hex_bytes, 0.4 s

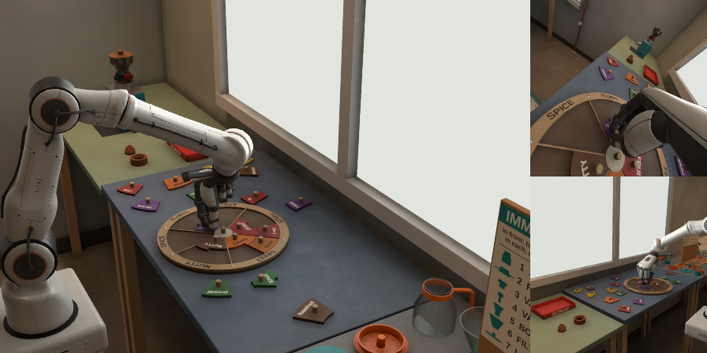R -158 879 1561, 0 100 0, -39 0 92, 3, tips 21 54 176, 34 78 178, 8 79 178, -14 60 81, -30 58 74. Base. Camera 1696, -1 43 90, 100 1 0

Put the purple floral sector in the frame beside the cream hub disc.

8007FD809800800800F618077B081680883480C7F782F811800800800800800800800800800
